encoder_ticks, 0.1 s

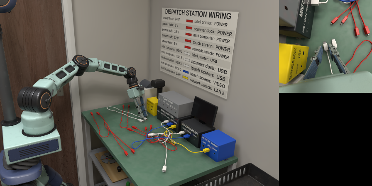R joints -46 76 -52 54 28 65 81, 674 167 33, 15 -40 -90, -93 -37 1, 26. Torso joints 341. Base. Camera -63 -1112 730, 45 82 -35, 88 -48 1
1528,2909,1452,2664,2365,2784,2975,26,341,0,0,2048

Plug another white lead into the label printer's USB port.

1529,2918,1456,2664,2367,2774,2978,26,341,0,0,2048
